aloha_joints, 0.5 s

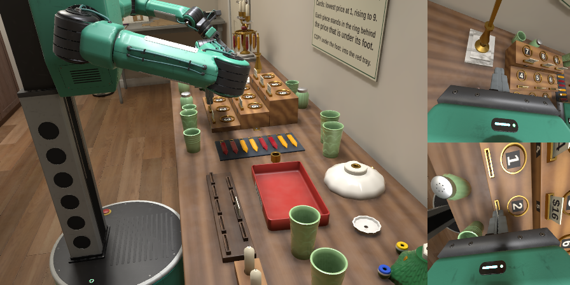R joints 73 14 -92 108 71 -79 6, 436 82 824, 0 17 -98, 100 -1 0, 1. L joints 84 83 -95 125 -121 41 -123, 562 356 945, 66 -26 -70, -8 -96 27, 0. Torso joints 598. Base. Camera 304 -1229 1313, 9 89 -46, 99 -14 -6
[1.465, 1.443, -1.653, 2.189, -2.115, 0.717, -2.144, 0.00, 1.267, 0.241, -1.608, 1.892, 1.234, -1.386, 0.099, 0.01, 0.598, 0.000, 0.000, 0.000]

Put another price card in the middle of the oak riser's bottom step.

[1.465, 1.442, -1.653, 2.188, -2.115, 0.718, -2.144, 0.00, 1.259, 0.234, -1.619, 1.880, 1.222, -1.385, 0.097, 0.00, 0.598, 0.000, 0.000, 0.000]
